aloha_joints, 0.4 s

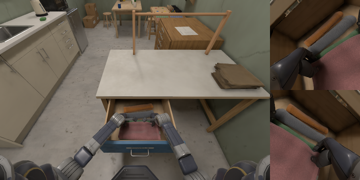R joints 31 10 -48 73 2 -53 17, 469 -135 620, -17 4 -98, 98 3 -17, 12, tips 15 35 124, 21 61 126, 3 63 126, -14 63 123, -30 65 111. L joints 29 17 -66 71 0 -55 41, 469 78 621, -17 -5 -98, -98 -2 17, 13, tips 17 -34 124, 22 -62 126, 4 -62 125, -13 -62 122, -30 -63 111. Torso joints 555. Base. Head 0 48. Camera 111 0 1414, 67 0 -74, 0 -100 0
[0.508, 0.298, -1.146, 1.233, 0.004, -0.958, 0.715, 0.13, 0.017, -0.034, 0.124, 0.022, -0.062, 0.126, 0.004, -0.062, 0.125, -0.013, -0.062, 0.122, -0.030, -0.063, 0.111, 0.545, 0.169, -0.838, 1.278, 0.041, -0.924, 0.291, 0.13, 0.015, 0.035, 0.124, 0.021, 0.061, 0.126, 0.003, 0.063, 0.126, -0.014, 0.063, 0.123, -0.030, 0.065, 0.111, 0.555, 0.000, 0.000, 0.000, 0.000, 0.838]

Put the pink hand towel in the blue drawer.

[0.513, 0.297, -1.144, 1.248, 0.007, -0.972, 0.708, 0.49, 0.014, -0.016, 0.124, 0.021, -0.077, 0.125, 0.004, -0.076, 0.125, -0.013, -0.076, 0.122, -0.028, -0.078, 0.109, 0.546, 0.169, -0.837, 1.293, 0.041, -0.938, 0.289, 0.48, 0.015, 0.017, 0.124, 0.021, 0.077, 0.126, 0.004, 0.076, 0.126, -0.013, 0.077, 0.121, -0.028, 0.079, 0.109, 0.555, 0.000, 0.000, 0.000, 0.001, 0.838]
